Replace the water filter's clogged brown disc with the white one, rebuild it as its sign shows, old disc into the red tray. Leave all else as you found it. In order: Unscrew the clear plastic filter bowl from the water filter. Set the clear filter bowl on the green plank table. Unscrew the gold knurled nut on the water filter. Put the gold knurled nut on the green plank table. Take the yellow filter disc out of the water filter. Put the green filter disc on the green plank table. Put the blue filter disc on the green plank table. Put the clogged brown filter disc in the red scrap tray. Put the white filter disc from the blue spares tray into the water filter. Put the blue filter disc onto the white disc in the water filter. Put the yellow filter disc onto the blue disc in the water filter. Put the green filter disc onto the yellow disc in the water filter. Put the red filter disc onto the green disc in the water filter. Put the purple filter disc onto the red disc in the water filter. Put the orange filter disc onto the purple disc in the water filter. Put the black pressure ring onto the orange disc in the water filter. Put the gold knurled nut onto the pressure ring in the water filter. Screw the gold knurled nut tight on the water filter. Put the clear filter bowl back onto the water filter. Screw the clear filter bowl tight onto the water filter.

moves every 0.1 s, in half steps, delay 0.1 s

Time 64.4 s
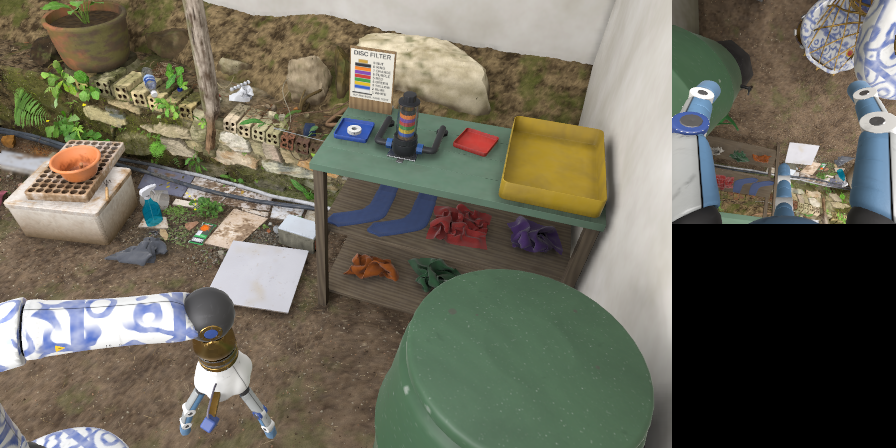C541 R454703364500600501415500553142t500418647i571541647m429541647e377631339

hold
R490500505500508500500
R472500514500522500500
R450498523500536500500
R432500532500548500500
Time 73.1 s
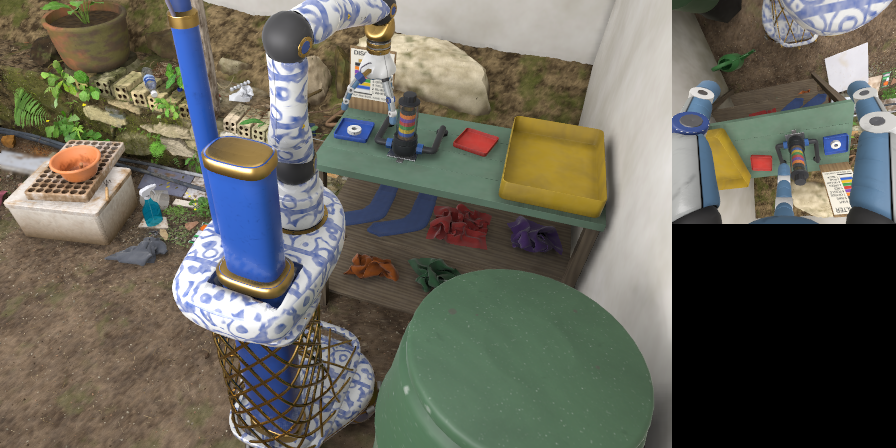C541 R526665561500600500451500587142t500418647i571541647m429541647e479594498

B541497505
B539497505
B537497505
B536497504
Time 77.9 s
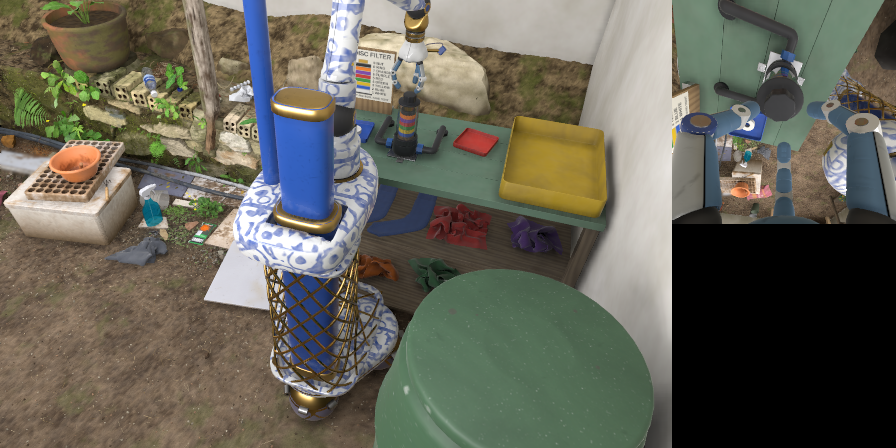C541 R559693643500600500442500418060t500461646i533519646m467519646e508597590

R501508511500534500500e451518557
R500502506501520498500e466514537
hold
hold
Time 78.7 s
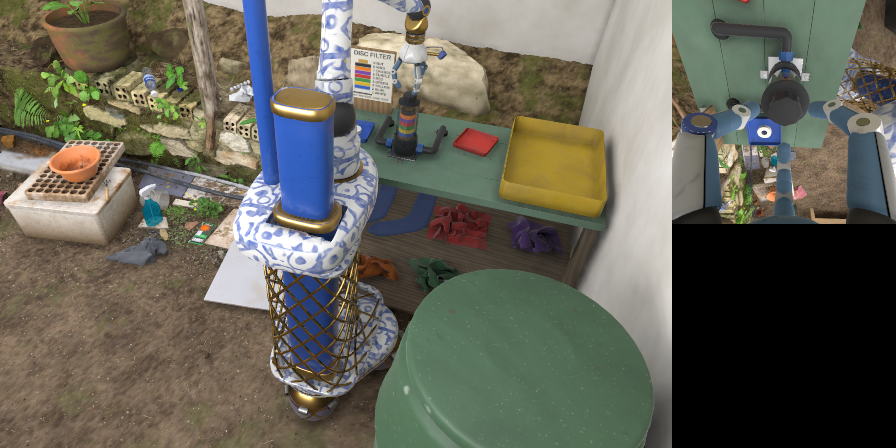C541 R560696644500600500428500431061t500461646i534519646m467519646e500601600

R502528501500500500500e494512523
R501528498e497512522
R501524498e495510520
R500514500
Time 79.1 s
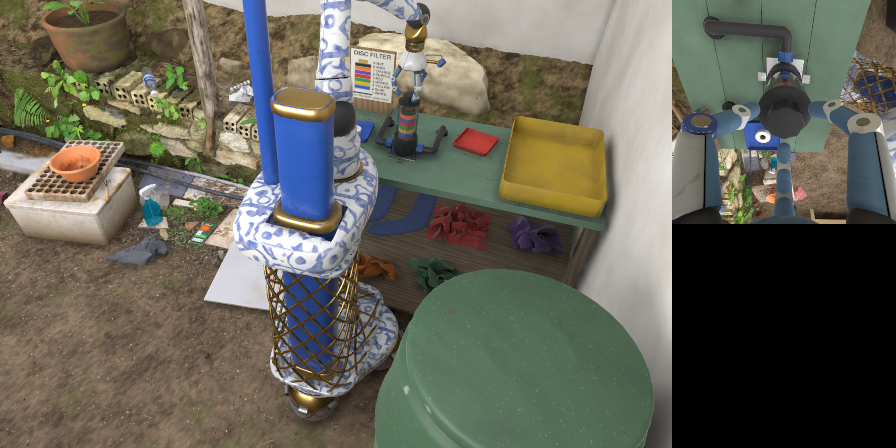C541 R560703644500600500428500431061t500461646i534519646m467519646e499603604

R500504500
hold
hold
R500500500t500502500i498499500m502499500
Rt500508500i493496500m507496500
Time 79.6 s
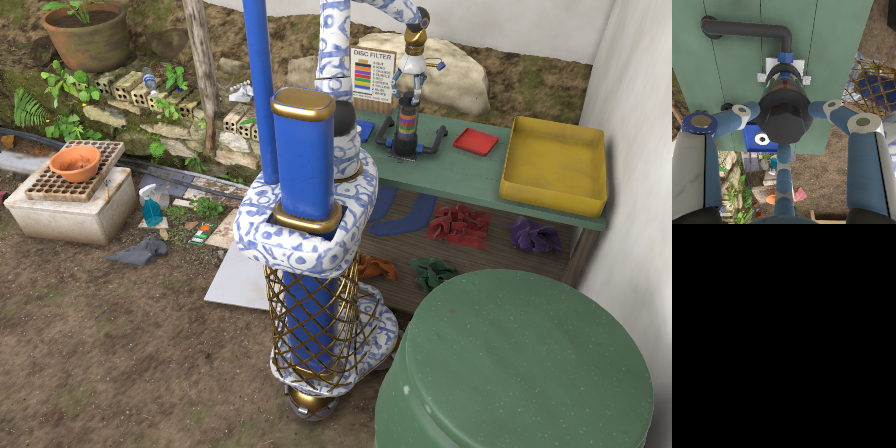C541 R560704644500600500428500431061t500462646i533519646m467519646e499603605

Rt500511500i490494500m510494500
Rt500511500i490494500m510494500
Rt500503499i496498499m504498499
Rt500515494i481489491m519489491
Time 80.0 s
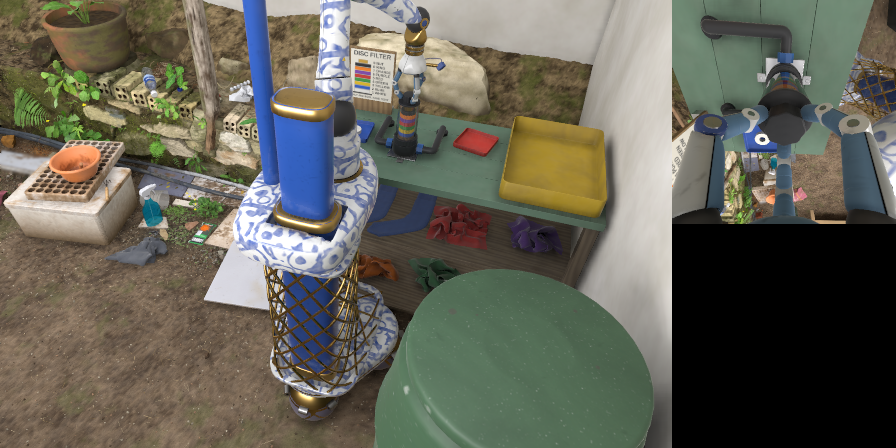C541 R560704644500600500428500431039t500473646i525514646m476514646e499603605

Rt500528485i466480477m534481477
Rt500536478i457475464m542476465
R500498500500498500500i458476466
R500498500500484500500t500534479m540476467
R500498500500468500500i459475466
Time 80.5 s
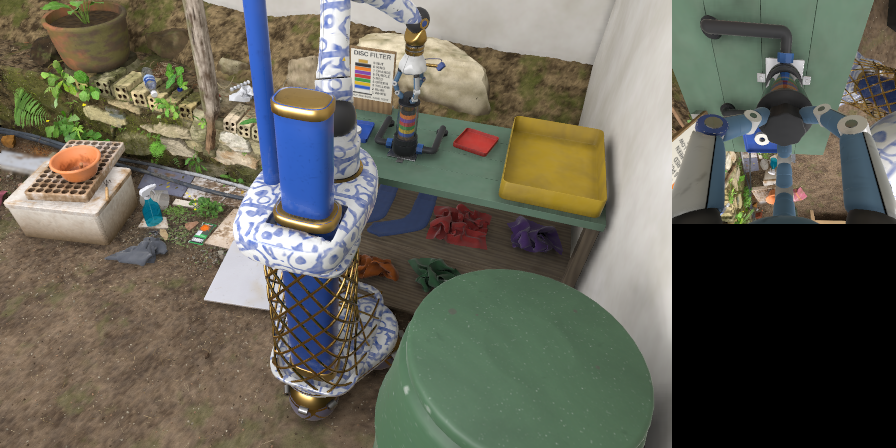C541 R560704644500600500429500430036t500475645i523514645m478513645e499603605

R500498500500458500500
R499498502500450500500i463472468m543480467
R497496503500436500500
R497496503500422500500i466470468m545482466
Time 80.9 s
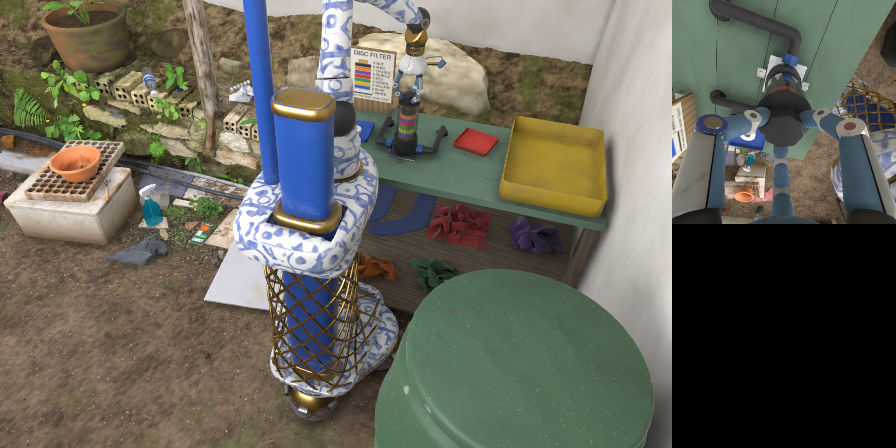C541 R560704644500600500455500410036t500475645i519517645m475510645e502602602

R497498501500406500500
R497496501500392500500
R500496500500388500500i462473467
R502498501500388500500
